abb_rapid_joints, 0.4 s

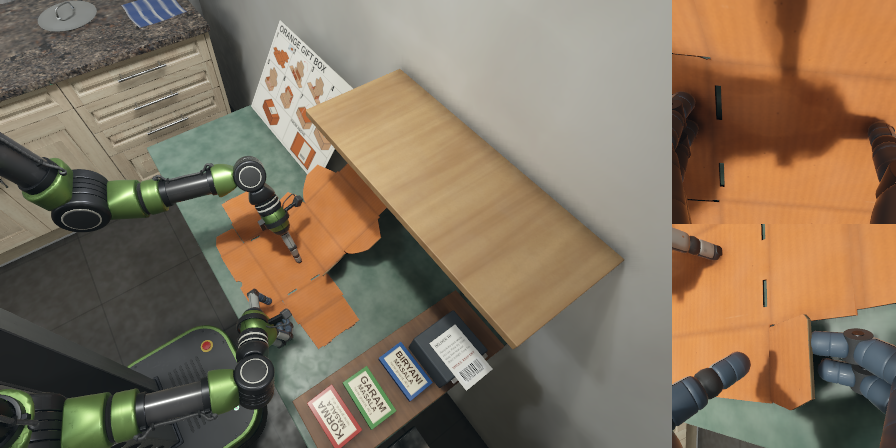R joints 17 -21 99 72 -82 49, 411 -140 27, 52 38 -77, 7 -91 -40, 42, tips 0 -32 129, 12 24 130, -12 31 131. L joints -16 9 81 37 -75 101, 525 36 16, 9 2 -100, 4 -100 -1, 126, tips 0 76 145, 12 -74 146, -12 -75 146. Torso joints 788. Base. Camera 349 -474 925, 30 44 -85, 83 -55 1
T_ROB_R: MoveAbsJ [17.1,-20.6,98.9,71.9,-81.7,48.7], vmax, fine, tool0;
T_ROB_R: g_MoveTo 42.2;
T_ROB_R: Set_thumb [0.0,-32.0,129.1];
T_ROB_R: Set_index [11.5,23.7,130.1];
T_ROB_R: Set_middle [-11.5,31.0,131.0];
T_ROB_L: MoveAbsJ [-15.6,9.0,81.1,37.1,-75.1,100.8], vmax, fine, tool0;
T_ROB_L: g_MoveTo 126.1;
T_ROB_L: Set_thumb [0.0,75.7,145.0];
T_ROB_L: Set_index [11.5,-74.2,146.5];
T_ROB_L: Set_middle [-11.5,-74.9,146.1];
Set_torso [788.4];
Set_base [0.0,0.0,0.0];

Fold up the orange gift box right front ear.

T_ROB_R: MoveAbsJ [10.9,-23.8,102.3,73.4,-64.4,59.8], vmax, fine, tool0;
T_ROB_R: g_MoveTo 43.4;
T_ROB_R: Set_thumb [0.0,-32.2,129.1];
T_ROB_R: Set_index [11.5,27.3,130.7];
T_ROB_R: Set_middle [-11.5,30.9,131.1];
T_ROB_L: MoveAbsJ [-15.6,9.1,79.6,37.1,-73.9,100.3], vmax, fine, tool0;
T_ROB_L: g_MoveTo 118.2;
T_ROB_L: Set_thumb [0.0,74.9,145.2];
T_ROB_L: Set_index [11.5,-74.1,146.5];
T_ROB_L: Set_middle [-11.5,-66.2,149.2];
Set_base [0.0,-0.2,0.0];
